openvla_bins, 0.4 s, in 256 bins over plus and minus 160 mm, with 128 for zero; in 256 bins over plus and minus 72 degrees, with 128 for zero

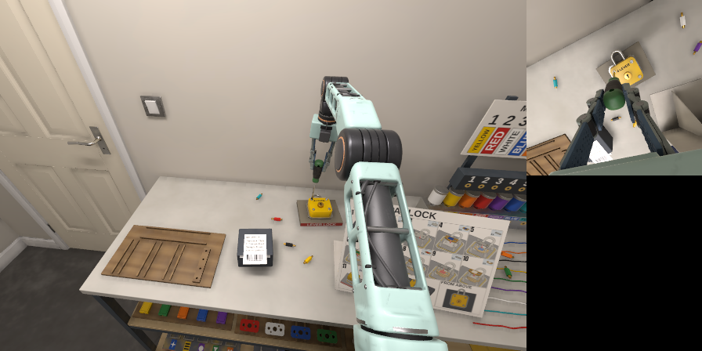R 203 -40 873, 0 75 66, 96 19 -21, 31. Base. Camera 773, 0 -77 -63

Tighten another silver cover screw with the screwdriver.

128 128 128 128 190 184 0 128 128 128
